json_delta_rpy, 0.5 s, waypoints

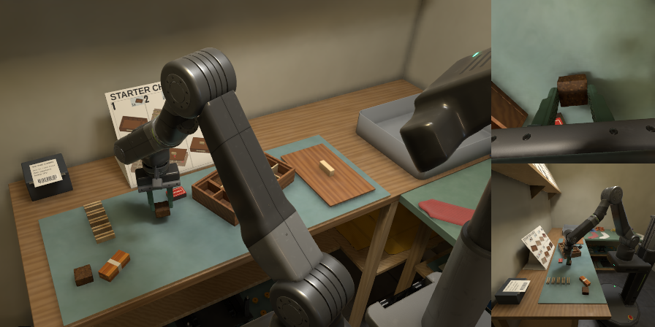R 587 115 908, 0 0 -100, 21 98 0, 39. Base. Camera -312 363 1741, 69 -40 -60, -48 -88 2

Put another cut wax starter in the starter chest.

{"arm": {"position": {"x": 12.3, "y": -102.7, "z": 44.2}, "rotation": {"roll": 0.1, "pitch": 0.0, "yaw": -15.0}, "grip": 0.26}}
